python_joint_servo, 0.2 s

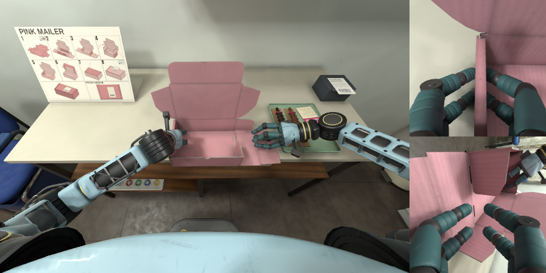R joints 39 76 -62 103 143 -52 -93, 426 -195 811, 10 88 -46, 5 45 89, 14, tips 19 -15 131, 19 16 131, -19 15 131, -19 -15 131. L joints 22 35 -51 130 6 -91 151, 451 115 788, 65 0 -76, 2 -100 2, 3, tips 19 11 129, 19 -8 128, -19 -9 128, -19 11 126. Torso joints 593. Base. Head 0 56. Camera 120 -1 1281, 56 0 -83, 0 -100 0
right.servo_j([0.673, 1.319, -1.080, 1.798, 2.492, -0.911, -1.630])
right.gripper.move(0.014)
right.move_thumb(0.019, -0.015, 0.131)
right.move_index(0.019, 0.016, 0.131)
right.move_middle(-0.019, 0.015, 0.131)
right.move_ring(-0.019, -0.015, 0.131)
left.servo_j([0.383, 0.616, -0.888, 2.277, 0.105, -1.595, 2.630])
left.gripper.move(0.003)
left.move_thumb(0.019, 0.011, 0.129)
left.move_index(0.019, -0.008, 0.128)
left.move_middle(-0.019, -0.009, 0.128)
left.move_ring(-0.019, 0.011, 0.126)
torso.move(0.593)
base.move(0.000, 0.000, 0.000)
head.move(-0.001, 0.980)

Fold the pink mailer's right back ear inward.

right.servo_j([0.713, 1.237, -1.086, 1.547, 2.622, -0.942, -1.704])
right.move_index(0.019, 0.015, 0.131)
left.servo_j([0.370, 0.618, -0.899, 2.262, 0.082, -1.563, 2.644])
left.gripper.move(0.000)
left.move_thumb(0.019, -0.009, 0.118)
left.move_index(0.019, 0.021, 0.109)
left.move_middle(-0.019, 0.019, 0.109)
left.move_ring(-0.019, -0.007, 0.116)
torso.move(0.592)
